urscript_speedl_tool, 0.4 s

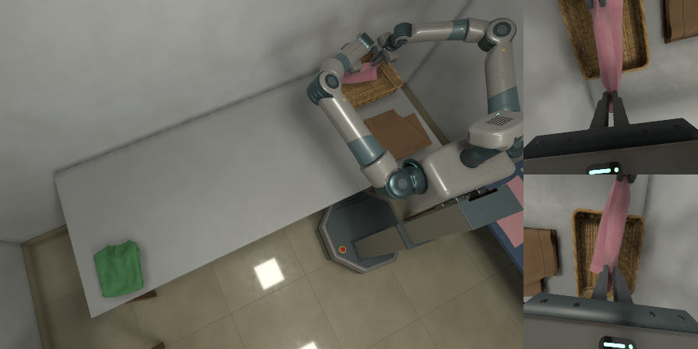R 604 1237 1047, -8 97 23, -33 -25 91, 12. L 429 1237 984, -8 97 22, 33 24 -91, 9. Base. Camera 1519, 3 94 33, 100 -3 0

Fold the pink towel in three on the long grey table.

speedl(in_tool([-0.003, 0.001, 0.001, 0.00, 0.00, 0.00]), a=5) # right
rq_move(243) # right
speedl(in_tool([0.003, -0.001, 0.001, 0.00, 0.00, 0.00]), a=5) # left
rq_move(242) # left
set_base([0.000, 0.000, 0.000])
